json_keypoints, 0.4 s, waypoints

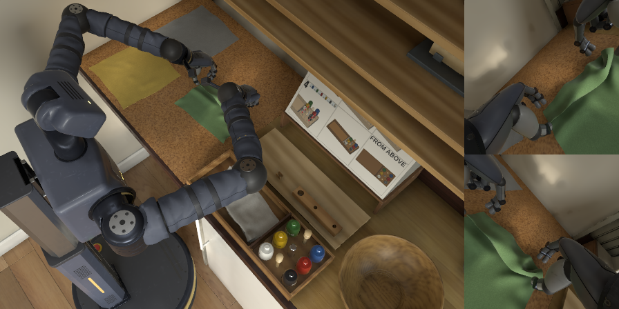R 609 72 46, -1 -1 -100, 91 40 -1, 38, tips 15 19 125, 24 73 125, 6 72 126, -10 40 66, -21 39 60. L 567 259 40, -1 0 -100, -100 1 1, 39, tips 15 -19 125, 24 -73 126, 6 -72 125, -10 -40 66, -21 -39 59. Base. Camera 67 -691 1332, 27 42 -87, 84 -55 0
{"right": {"points": [610.1, 73.1, 165.8, 581.9, 60.6, 46.2, 635.2, 84.2, 45.4], "thumb": [15.1, 19.2, 124.7], "index": [23.6, 73.0, 125.5], "middle": [5.9, 72.1, 125.5], "ring": [-9.8, 40.1, 66.3], "little": [-21.4, 39.0, 59.7]}, "left": {"points": [568.1, 258.7, 160.1, 538.0, 259.0, 40.3, 596.6, 258.5, 39.9], "thumb": [15.0, -19.0, 124.5], "index": [23.7, -72.9, 125.6], "middle": [5.8, -72.2, 125.1], "ring": [-9.7, -40.3, 65.8], "little": [-21.4, -38.8, 59.1]}, "base": [0.0, 0.0, 0.000]}

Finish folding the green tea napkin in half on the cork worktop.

{"right": {"points": [600.9, 73.4, 164.6, 579.1, 63.3, 44.8, 620.3, 82.8, 44.3], "thumb": [15.1, 26.2, 124.7], "index": [23.6, 66.4, 125.5], "middle": [5.9, 65.8, 125.5], "ring": [-9.8, 40.1, 66.7], "little": [-21.2, 38.8, 60.1]}, "left": {"points": [558.3, 254.8, 159.2, 535.8, 255.5, 39.1, 582.0, 254.6, 39.3], "thumb": [15.0, -25.3, 124.6], "index": [23.8, -66.1, 125.6], "middle": [6.8, -65.9, 125.1], "ring": [-9.8, -40.2, 65.8], "little": [-21.2, -38.8, 59.2]}, "base": [0.1, 0.0, 0.000]}
